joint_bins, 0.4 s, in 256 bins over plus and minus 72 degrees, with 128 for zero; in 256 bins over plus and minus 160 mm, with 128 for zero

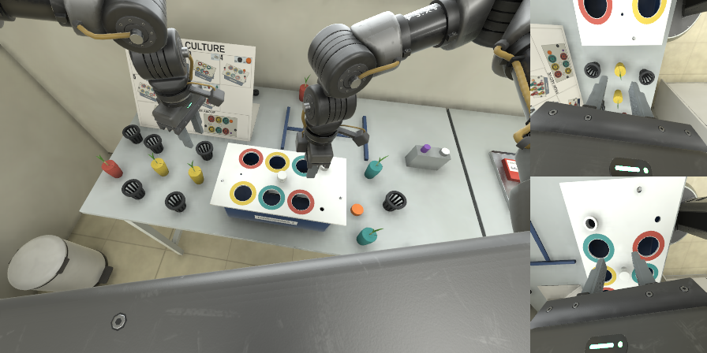R joints 99 23 -111 123 -71 -2 105, 419 -159 1021, 0 0 -100, -99 11 0, 44. L joints 107 16 -112 105 -70 12 -122, 500 121 1082, 0 0 -100, -87 50 0, 38. Torso joints 854. Base. Camera 116 -7 1532, 49 -6 -87, -12 -99 0

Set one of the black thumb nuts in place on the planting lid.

128 128 128 128 128 128 128 102 128 128 128 128 128 128 128 88 128 137 127 107
